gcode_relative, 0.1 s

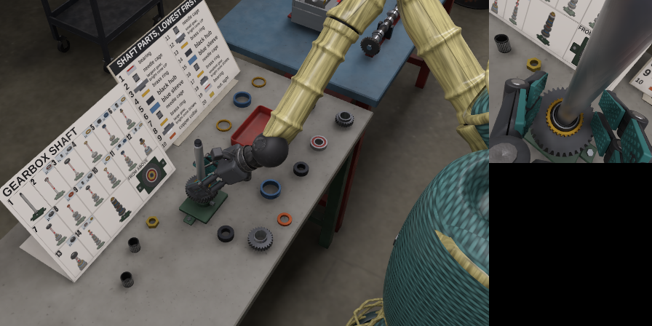R 690 154 110, 66 40 -64, 51 -86 0, 66. Base. Camera 48 746 1223, 41 -49 -77, -77 -64 0

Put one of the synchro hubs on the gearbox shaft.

G91 G1 X-5.2 Y-3.1 Z3.0
